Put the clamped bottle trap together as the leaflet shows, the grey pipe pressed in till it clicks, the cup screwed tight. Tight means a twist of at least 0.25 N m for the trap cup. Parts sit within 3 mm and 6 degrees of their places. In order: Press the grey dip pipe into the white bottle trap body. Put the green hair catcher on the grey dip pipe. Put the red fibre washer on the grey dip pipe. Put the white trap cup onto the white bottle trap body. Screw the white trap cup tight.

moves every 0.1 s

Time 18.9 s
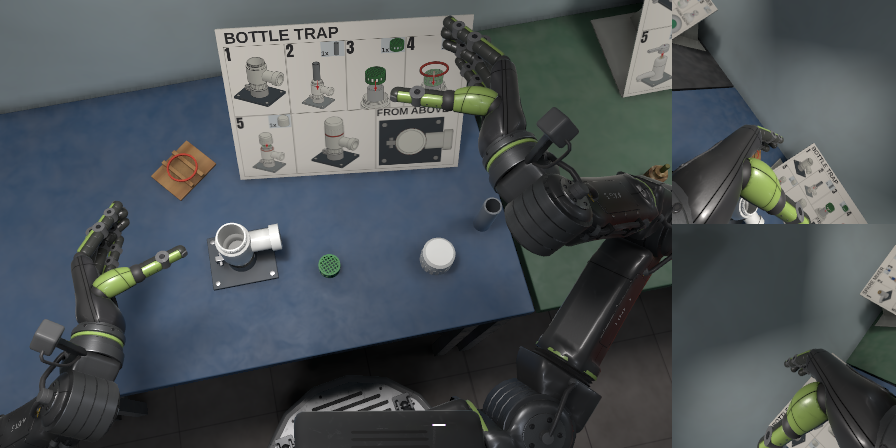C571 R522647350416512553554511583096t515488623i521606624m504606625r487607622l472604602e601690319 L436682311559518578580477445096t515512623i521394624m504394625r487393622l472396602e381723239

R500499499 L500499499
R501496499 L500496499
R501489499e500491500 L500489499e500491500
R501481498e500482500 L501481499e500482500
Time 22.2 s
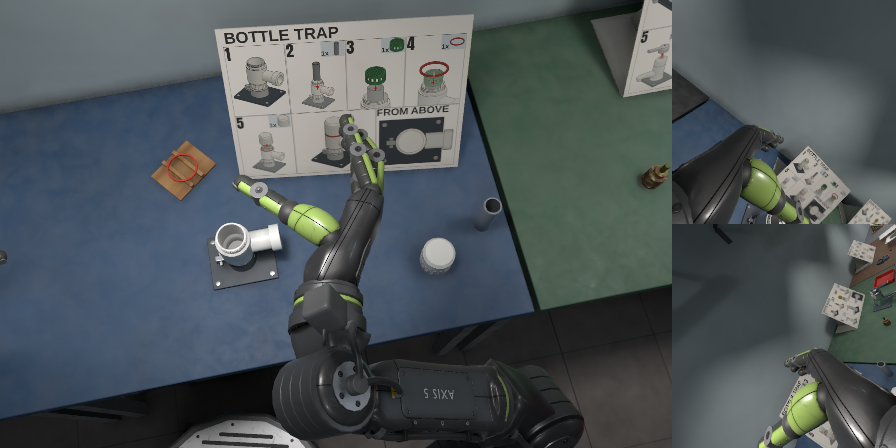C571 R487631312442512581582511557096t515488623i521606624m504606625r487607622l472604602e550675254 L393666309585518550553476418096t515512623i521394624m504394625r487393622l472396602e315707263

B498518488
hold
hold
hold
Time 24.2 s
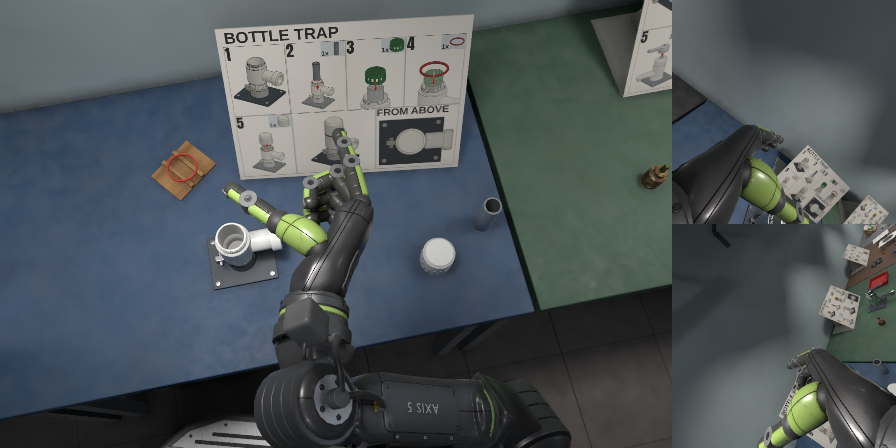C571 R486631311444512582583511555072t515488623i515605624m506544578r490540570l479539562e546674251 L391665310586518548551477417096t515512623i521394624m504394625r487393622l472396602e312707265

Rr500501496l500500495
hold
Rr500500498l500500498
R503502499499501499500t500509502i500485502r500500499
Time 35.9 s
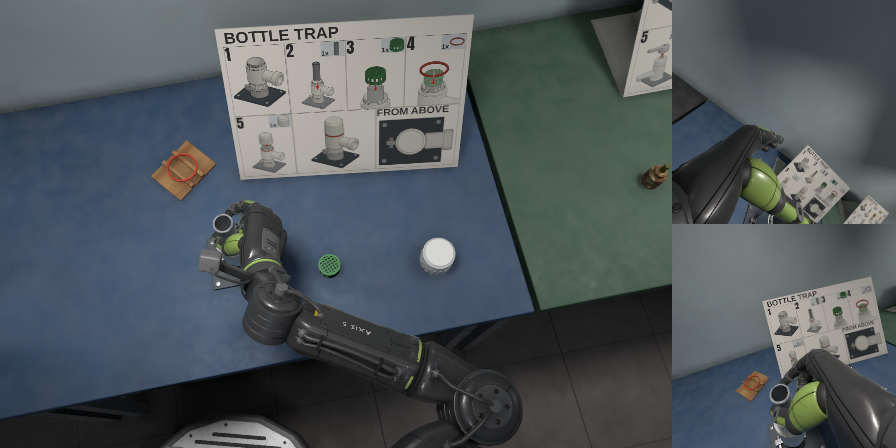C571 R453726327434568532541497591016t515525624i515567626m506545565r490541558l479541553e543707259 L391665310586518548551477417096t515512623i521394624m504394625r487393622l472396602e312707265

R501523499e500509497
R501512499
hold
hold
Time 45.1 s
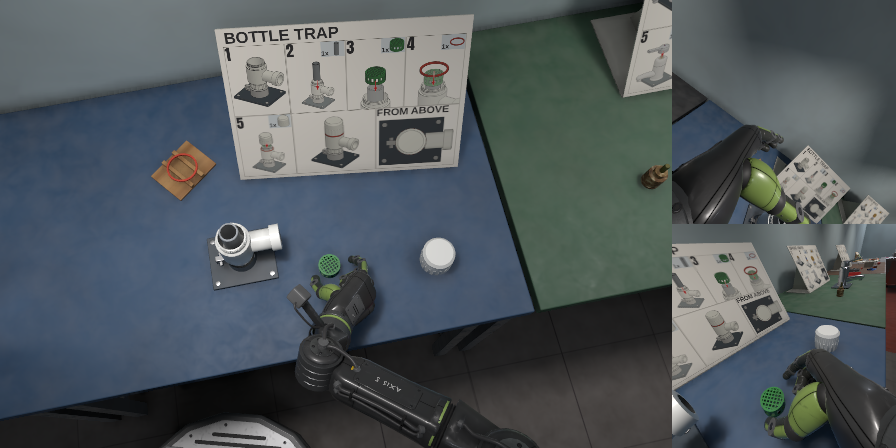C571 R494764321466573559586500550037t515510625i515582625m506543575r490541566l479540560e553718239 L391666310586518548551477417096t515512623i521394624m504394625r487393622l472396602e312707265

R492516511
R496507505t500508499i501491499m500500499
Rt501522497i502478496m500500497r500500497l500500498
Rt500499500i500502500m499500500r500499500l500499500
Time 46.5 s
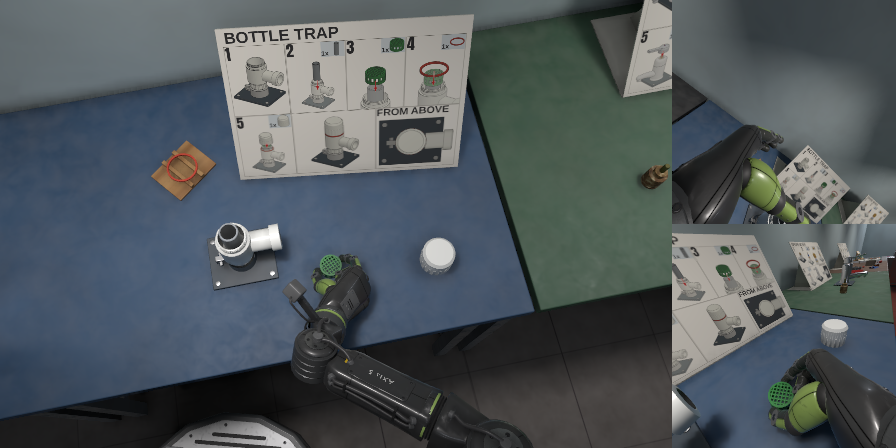C571 R493767323466573559586500550022t515521625i515572626m506543574r490540566l479539560e551721242 L391665310586518548551477417096t515512623i521394624m504394625r487393622l472396602e312707265

hold
Rt501508499i501492499m500500497r500500497l501500497
Rt500507499m500500497r500500497l500500498
Rm500500497r500500497l500500498
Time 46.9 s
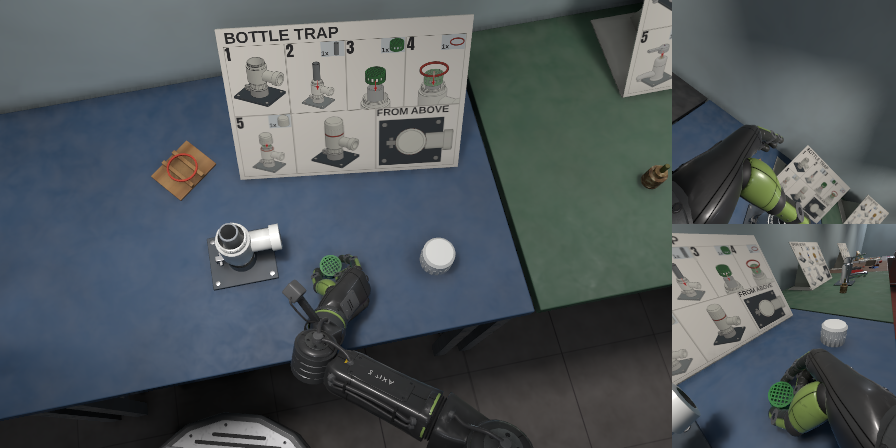C571 R492767323466573559586500550020t515522624i516572626m507543570r490540562l479539556e551721242 L391665310586518548551477417096t515512623i521394624m504394625r487393622l472396602e312707265

Rm500500497r500500497l500500498
hold
R500497499m500500497r500501498l500501498
R500489499
R500478499500498500500
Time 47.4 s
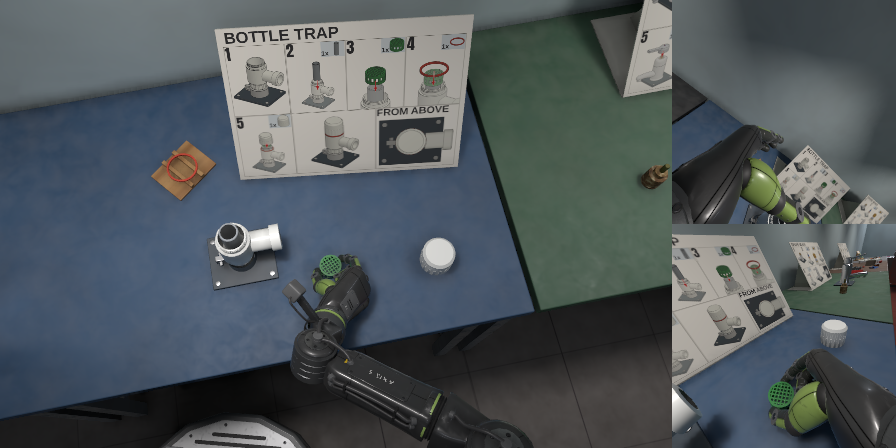C571 R492766323466573559586500550021t515522624i516572626m507544566r490541559l479540554e551720242 L392665310586518548551477417096t515512623i521394624m504394625r487393622l472396602e312707265

R501466500499494500500m500501499r499501499l500501499
R500456500500490500500e512473491
R499451500500488500500
R496451500500487501500
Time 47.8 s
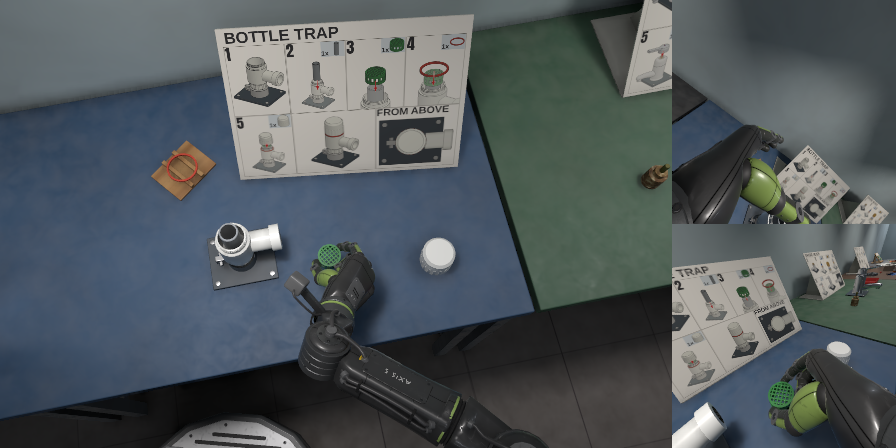C571 R492749323459574554579500561021t515522624i516572626m507544565r490542558l478541553e555711239 L392665310586518548551477417096t515512623i521394624m504394625r487393622l472396602e312707265

R488455501500487501500
R480460503500487500500
R469467505500486500500
R460473506500486500500e490492525
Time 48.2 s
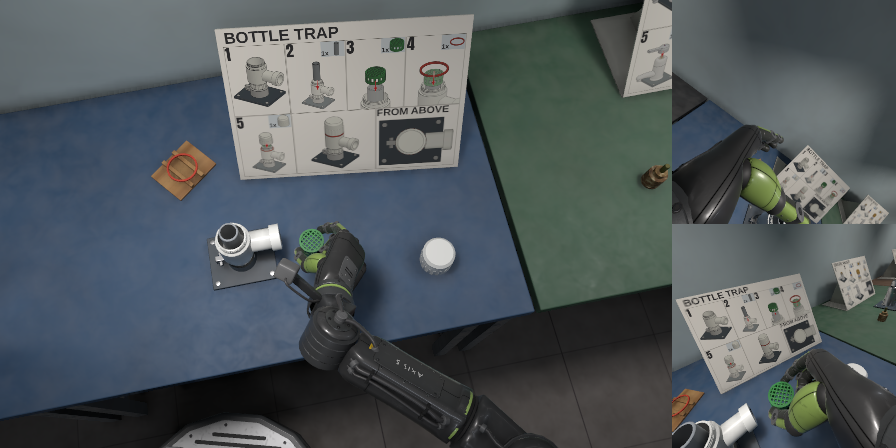C571 R484732324449573545566500575021t515522624i516572626m507544565r490542558l478541553e555705241 L392665310586518548551477417096t515512623i521394624m504394625r487393622l472396602e312707265

R454479505500488500500
R452484505500489501500
R453490506500489501500
R457496505500489500500
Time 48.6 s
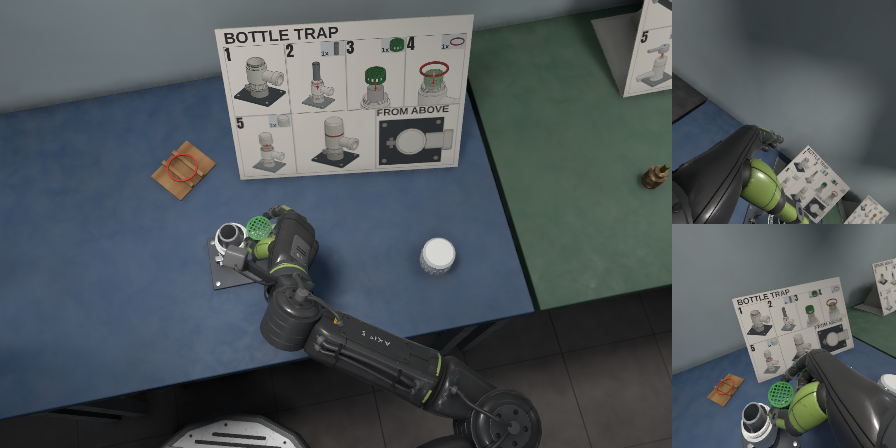C571 R463725327442573535552501586021t515522624i516572626m507544565r490542558l478541553e547704255 L391666310586518548551477417096t515512623i521394624m504394625r487393622l472396602e312707266

R467501503500491500500e484500520
R479504502500493500500
R490502501501496500500
hold
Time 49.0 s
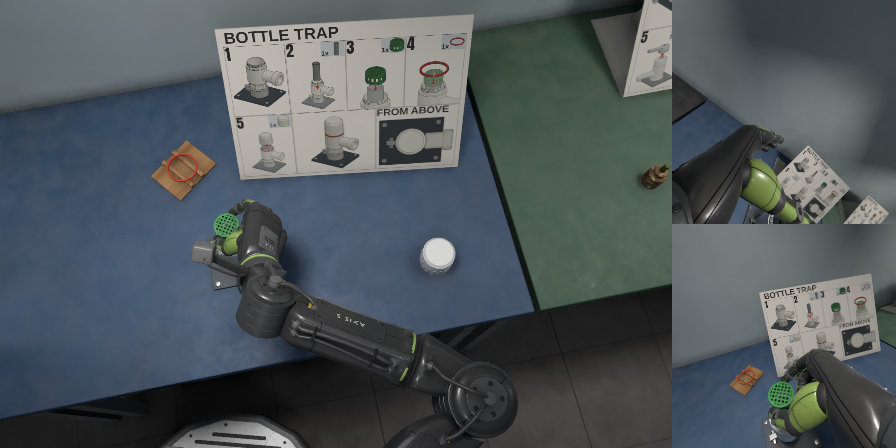C571 R453727328439574528542500591021t515522624i516572626m507544565r490542558l478541553e542705261 L391665310586518548551477417096t515512623i521394624m504394625r487393622l472396602e312707265

hold
R501499498500500501500
hold
R500499499
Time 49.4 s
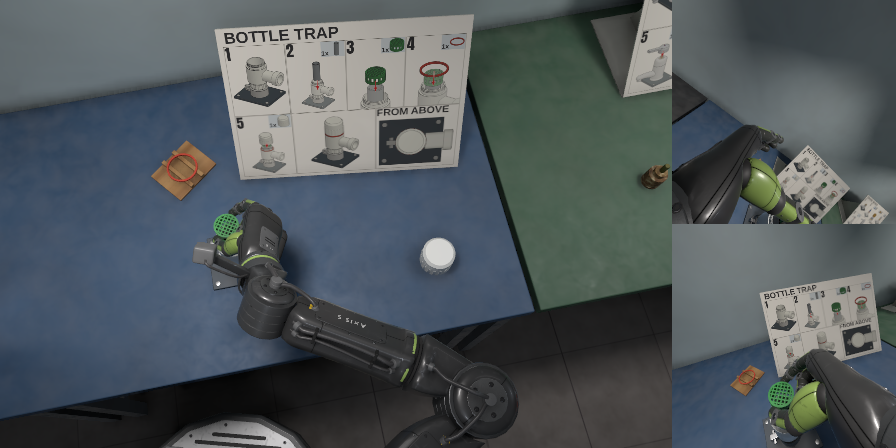C571 R453727328438573528542500591021t515522624i516572626m507544565r490542558l478541553e542705261 L391665310586518548551477417096t515512623i521394624m504394625r487393622l472396602e312707265

hold
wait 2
R500501498
R499503497
R499504498
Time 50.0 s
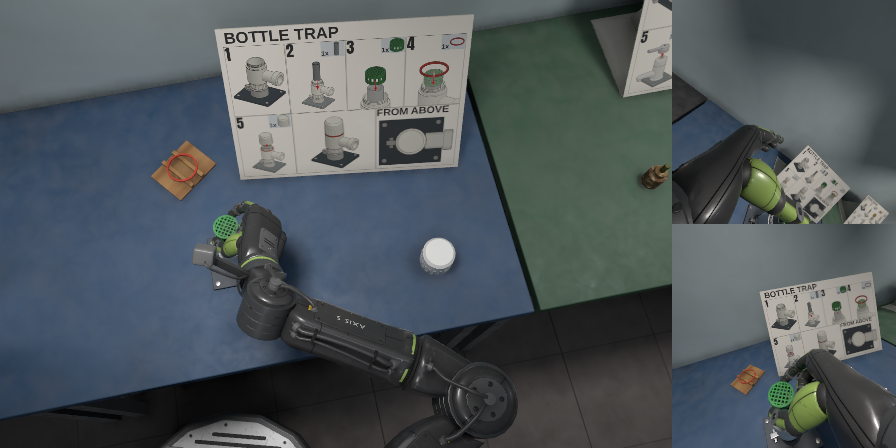C571 R452728327438573528542500591021t515522624i516572626m507544565r490542558l478541553e542705261 L391665310586518548551477417096t515512623i521394624m504394625r487393622l472396602e312707265

R500504499
R500505499
R501505499
R500504498
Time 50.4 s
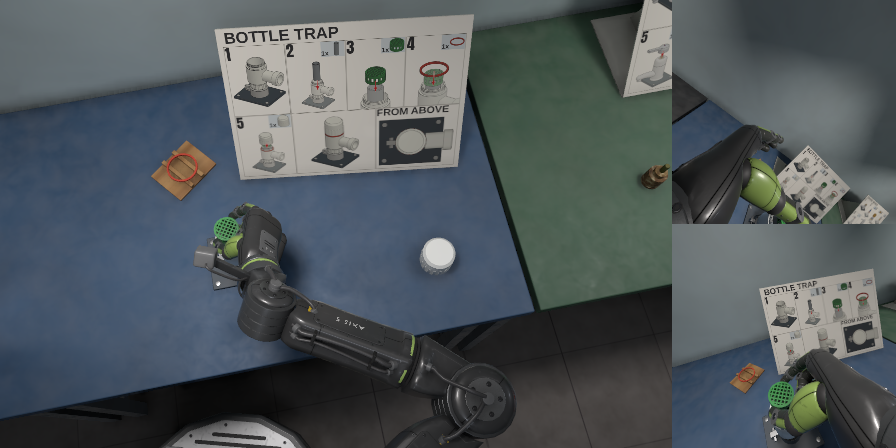C571 R452730327438573528542501591021t515522624i516572626m507544565r490542558l478541553e542707261 L391665310586518548551477417096t515512623i521394624m504394625r487393622l472396602e312707265

R501504499
R500504499
R501504499
R500504499
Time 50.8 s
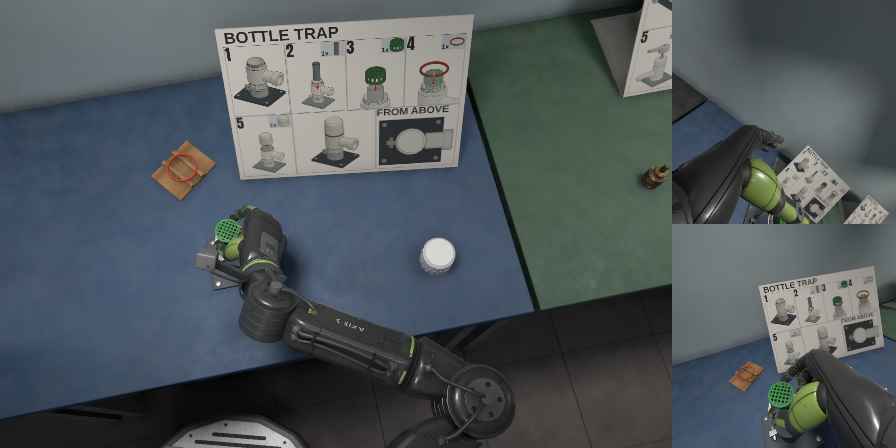C571 R452732327438573528542500591021t515522624i516572626m507544565r490542558l478541553e542708260 L391665310586518548551477417096t515512623i521394624m504394625r487393622l472396602e312707265

R500504499
R500502499
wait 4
Rt501504499i500496499
Rt500501500i500500501
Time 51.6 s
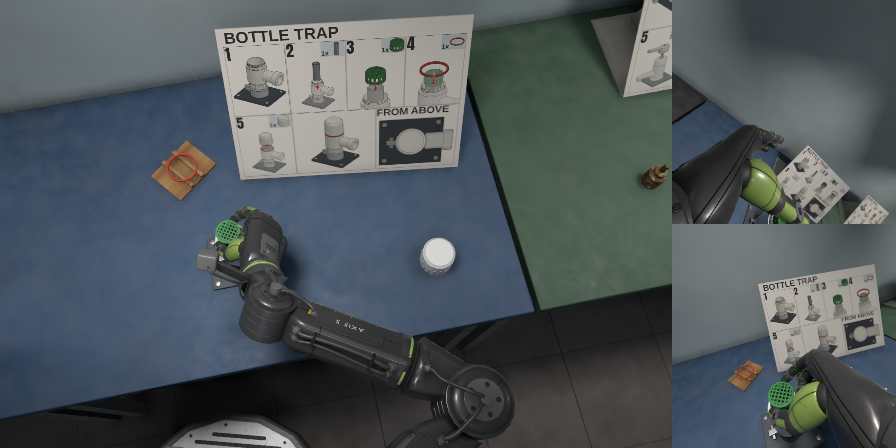C571 R452733327438573528542500591021t515522624i516572626m507544565r490542558l478541553e542709260 L391665310586518548551477417096t515512623i521394624m504394625r487393622l472396602e312707265

Rt500498500i500502500
Rt500496500i501504500
Rt500493500i500506499m500500502r500500502l500500501
Rm500499505r500498503l500500503
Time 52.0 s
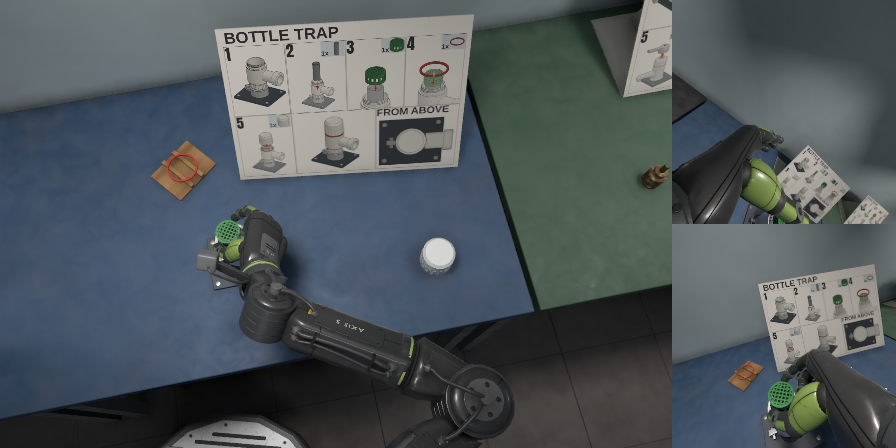C571 R452733327438573528542500591027t515518624i516576626m507544565r490542558l478541553e542709260 L391665310586518548551477417096t515512623i521394624m504394625r487393622l472396602e312707265

Rt500497500m500500506r501497504l501498505
Rm500500506r501498504l501498504
Rm500500504r500500502l500500502
Ri500499500m500500503r500500502l500500502
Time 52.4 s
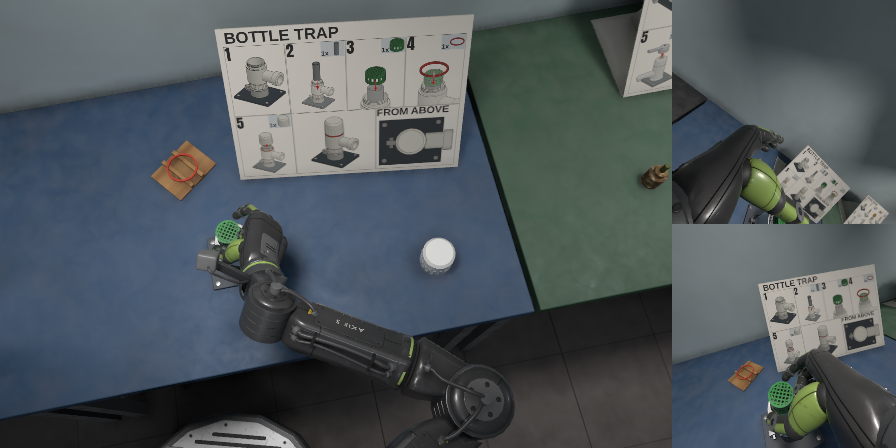C571 R452733327438573528542500591032t515515624i515579625m507544572r491539563l479539558e542709260 L391665310586518548551477417096t515512623i521394624m504394625r487393622l472396602e312707265

Rr500500502
Rr500500502
Rr500501501
R503493498t500488500i500512500r500501501
R507482496t500481500i500520500
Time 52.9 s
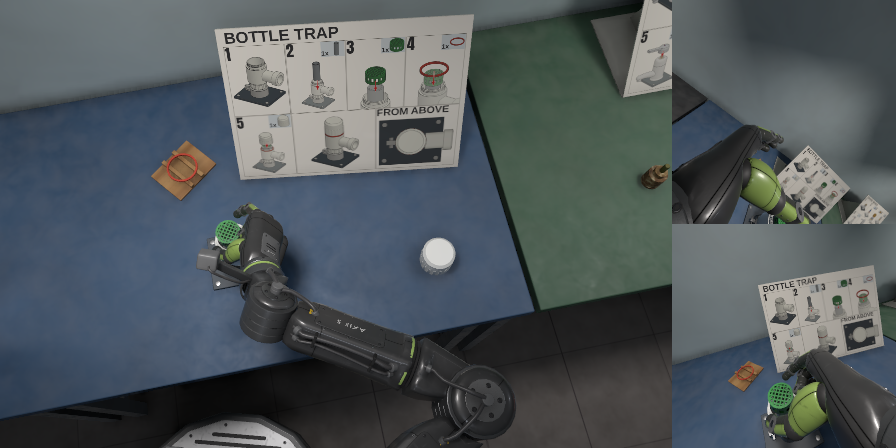C571 R453731327438573528542500591041t515509625i515585626m506544574r490540566l479540559e542708260 L391666310586518548551477417096t515512623i521394624m504394625r487393622l472396602e312707265

R508475497
R506475501
R500480510500503500500e492487510
R492487518500508500500
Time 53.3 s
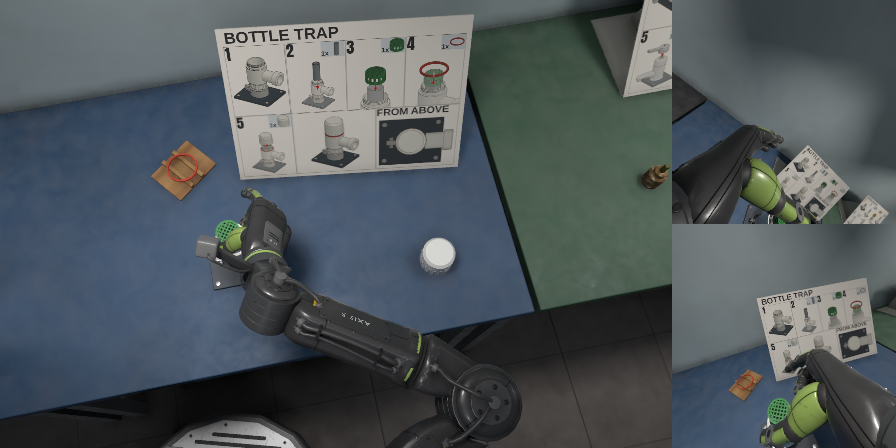C571 R454722330439573531545500589060t515496624i515598625m506544574r490540566l479540559e542703261 L392665310586518548551477417096t515512623i521394624m504394625r487393622l472396602e312707265

R484493527500511500500
R477498536501512500500
R473502540501513500500
R472506541501514501500e452502531
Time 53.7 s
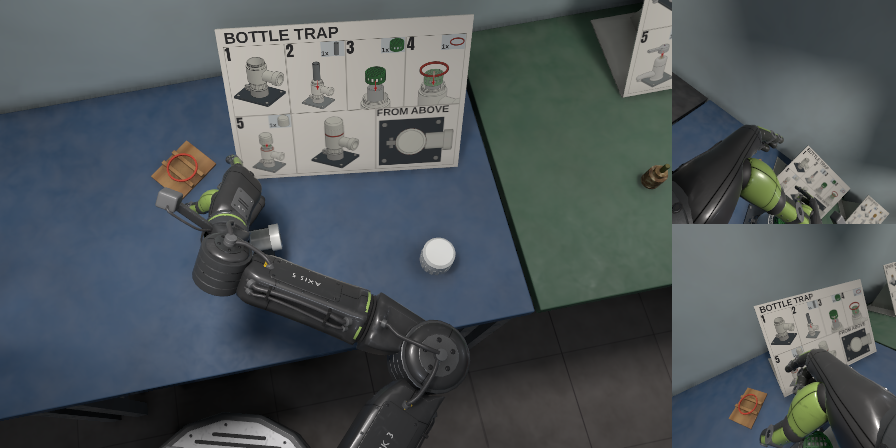C571 R444722346445573541561500580060t515496624i515598625m506544574r490540566l479540559e527703274 L391666310586518548551476417096t515512623i521394624m504394625r487393622l472396602e312707266

R471512538501514501500e450502527
R471518535501515500500
R472527528502515500500
R475534520502515500500
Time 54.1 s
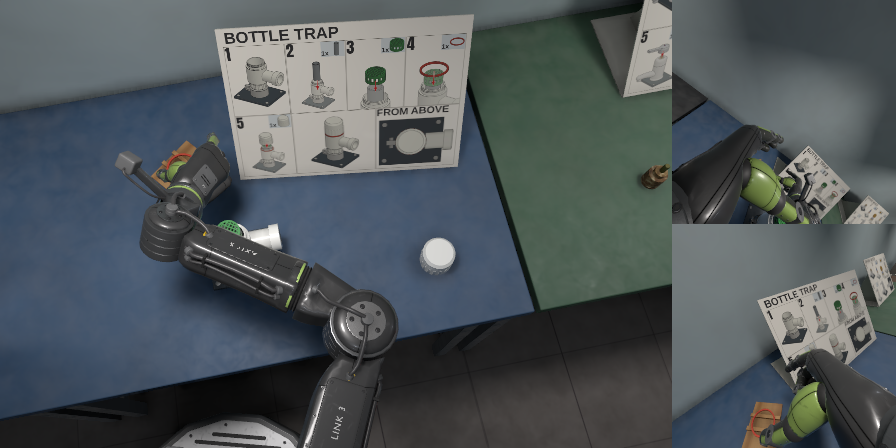C571 R434730360454572551574500567060t515496624i515598625m506544574r490540566l479540559e505705284 L391666310586518548551477417096t515512623i521394624m504394625r487393622l472396602e312706265

R478540514501514500500
R480542510501512501500e458520503
R485538506501511501500e463516501
R492528503501510500500
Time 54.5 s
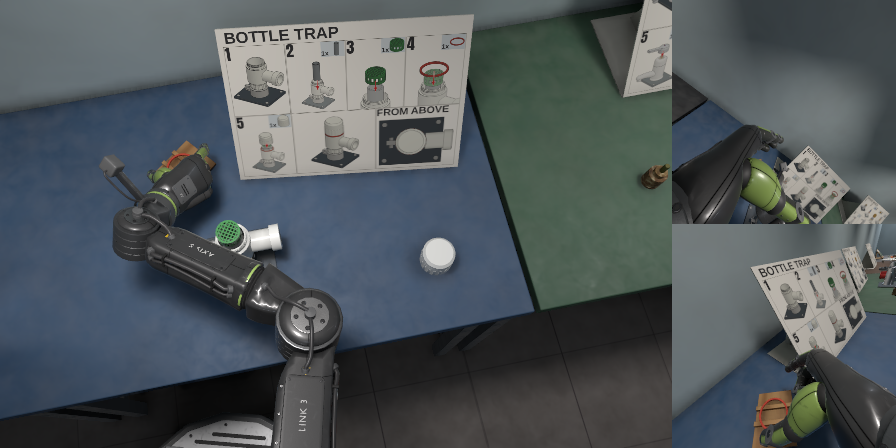C571 R425747365463571560585500552060t515496624i515598625m506544574r490540566l479540559e488713286 L391666310586518548551477417096t515512623i521394624m504394625r487393622l472396602e312706266

R497516500501507500500
R500506499
hold
hold
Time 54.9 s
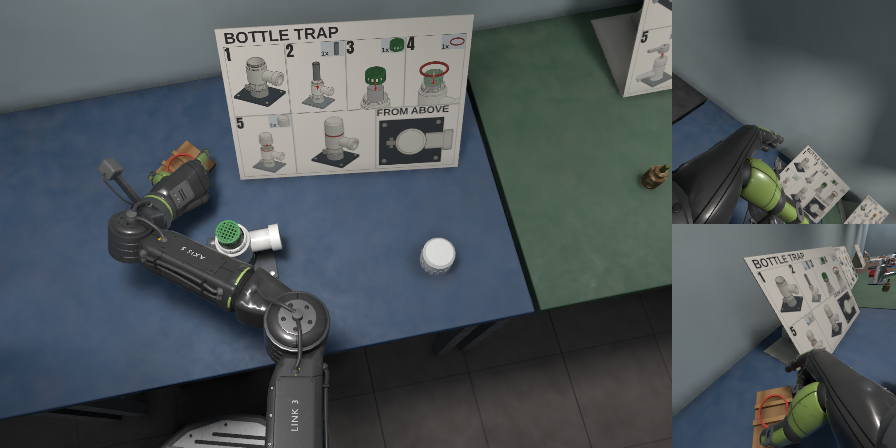C571 R424752366467571562588500547060t515496624i515598625m506544574r490540566l479540559e483716285 L391665310586518548551477417096t515512623i521394624m504394625r487393622l472396602e312706266

hold
hold
R498509502t500505500i500495500
R496520506
R496527509t500504500i500495500
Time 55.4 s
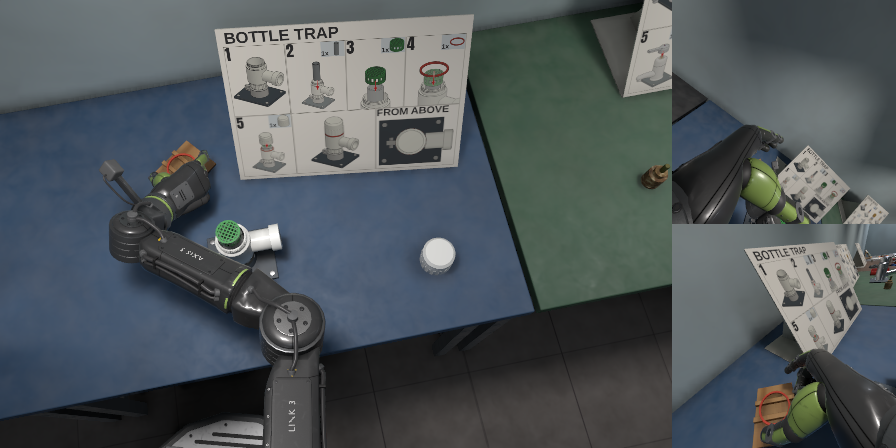C571 R423756367467571562588500547054t515500625i515594625m506544574r490540566l479540559e481718285 L391665310586518548551477417096t515512623i521394624m504394625r487393622l472396602e312706266

R496528509t500501500i500499500
R497523507t500505500i500494500m500500499r500500499l500500499
R498516504t500503500i500498500m500499500r499500500l500499500
R500507502t500504500i500496500
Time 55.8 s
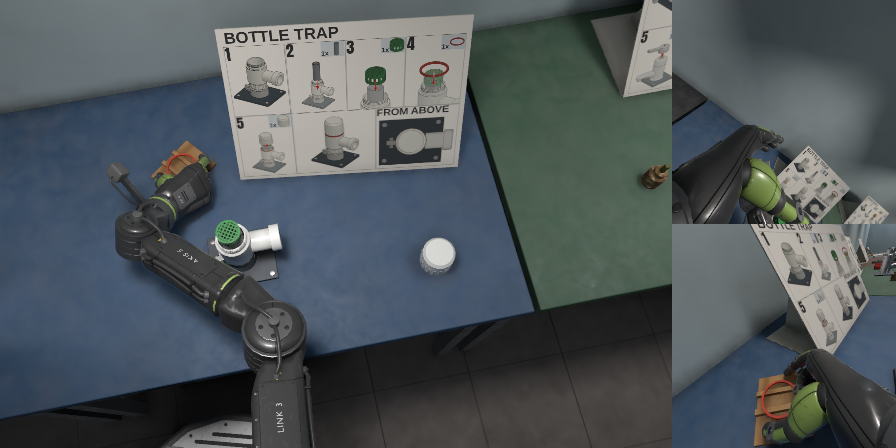C571 R421766371467571562588500547048t515504625i516589625m507544573r490540565l478539559e475722283 L391666310586518548551476417096t515512623i521394624m504394625r487393622l472396602e312706266

Rt499500500i500501500m500500501r500500501
hold
Rt500499500
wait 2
Rt500511500i499488500
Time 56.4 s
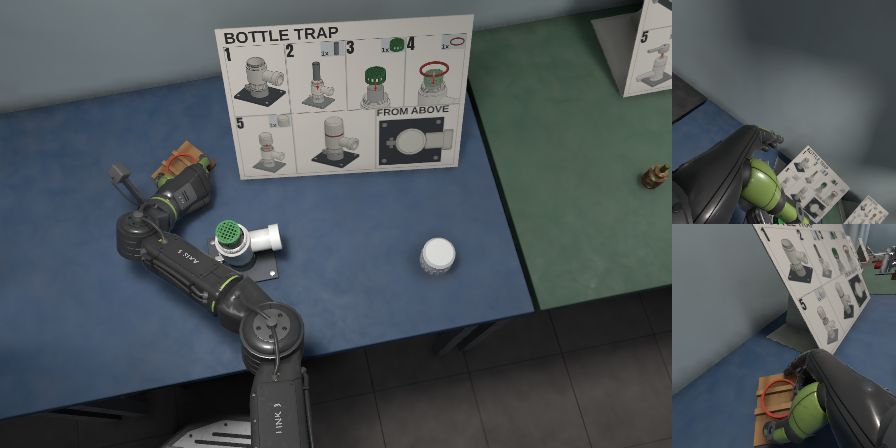C571 R421767371467571562588500547048t515504625i515590625m506544574r490540566l478539559e474723283 L391666310586518548551477417096t515512623i521394624m504394625r487393622l472396602e312706266

hold
Rt500510500i500490500
Rt500501500i501499500m500500499r500500499
Rt500503500i501496500m500500497r500500497l501501498
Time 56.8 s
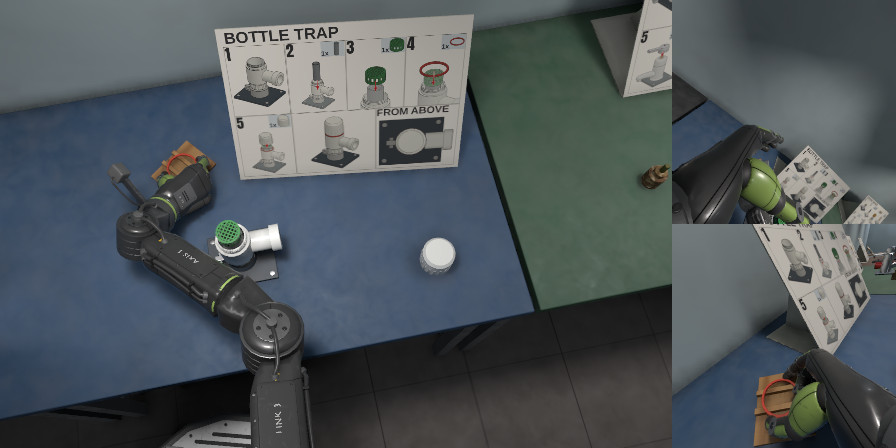C571 R421767371467571562588500547037t515511625i515582626m506544574r490540566l478539559e474723283 L391666310586518548551477417096t515512623i521394624m504394625r487393622l472396602e312706266

hold
Rt500505500i500495500m500500497r500500497l501500497
Rt501506499i500494499m500500497r500500497l500500498
Rm500500497r500500497l500500498
Rm500500497r500501498l500501498
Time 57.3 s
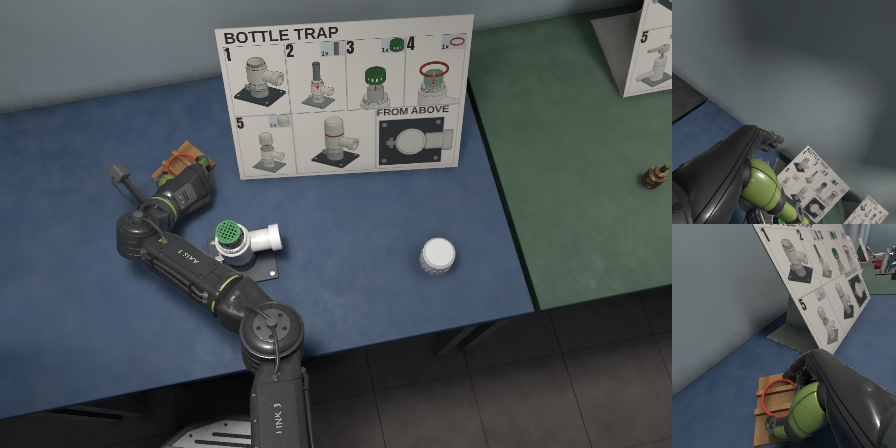C571 R421767371467571562588500547037t515511624i515581625m507544569r490540561l479539556e474723283 L391666310586518548551477417096t515512623i521394624m504394625r487393622l472396602e312706266

hold
R500493499e500494501
R501484499500499501500m500500499r499501499l500501499e504490504
R502472499500496500500e512487505
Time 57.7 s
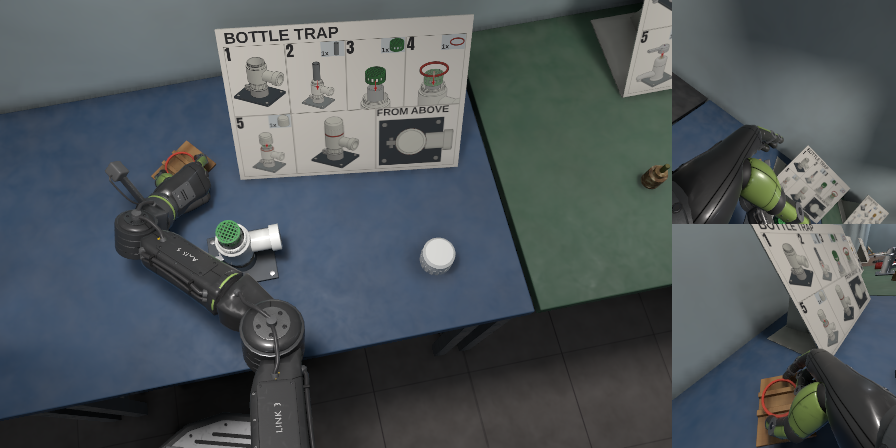C571 R421765371467571562588500547037t515511624i515581625m507544567r490541560l479540554e475721283 L391666310586518548551477417096t515512623i521394624m504394625r487393622l472396602e312706266

R502463499500493500500e518483506
R503459498500490500500e523481506
R505461495500488500500e527482505
R510464488500487501500
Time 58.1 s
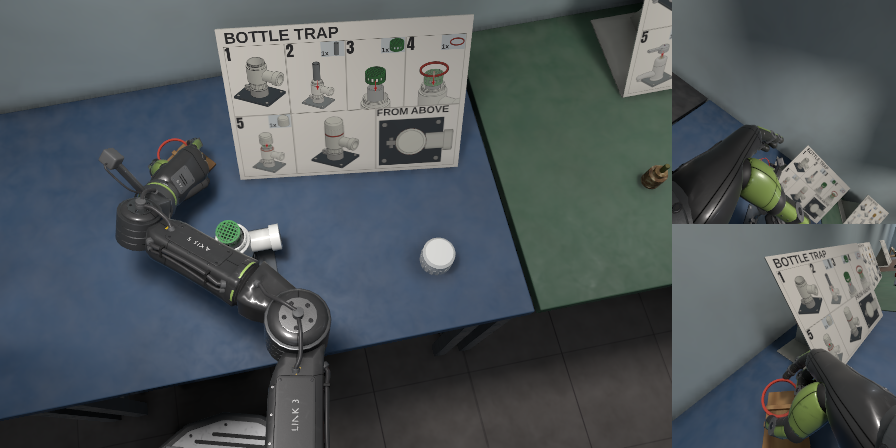C571 R422748370459571557581500559037t515511624i515581625m507544567r490541559l478541554e485713286 L391666310586518548551477417096t515512623i521394624m504394625r487393622l472396602e312706266

R516466480500487501500
R523470472500487500500
R527474466500488500500
R529479462500489500500e551491485
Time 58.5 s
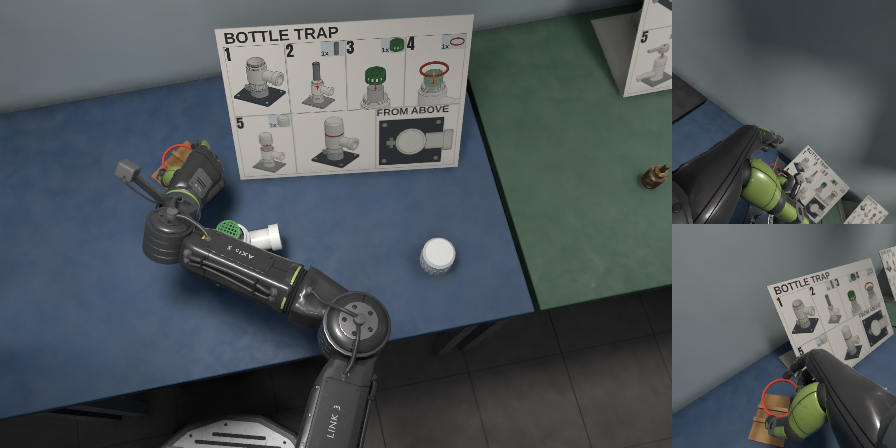C571 R430736359449571549569500573037t515511624i515581625m507544567r490541559l478541554e506709283 L391665310586518548551477417096t515512623i521394624m504394625r487393622l472396602e312706266

R529482460500489500500e550492481
R529485460500489500500e549494477
R529487460499489501500e546494474
R529489461499489501500e545494470
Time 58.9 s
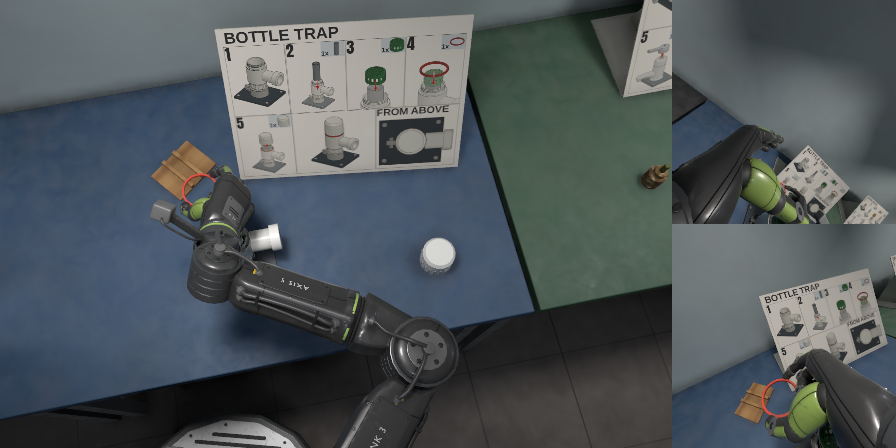C571 R442729342441570540556500583037t515511624i515581625m507544567r490541559l478541554e527706274 L391665310586518548551477417096t515512623i521394624m504394625r487393622l472396602e312707265

R528493463500489500500e540496468
R524498468500490500500e534497469
R518503477500492500500
R510505486499494500500
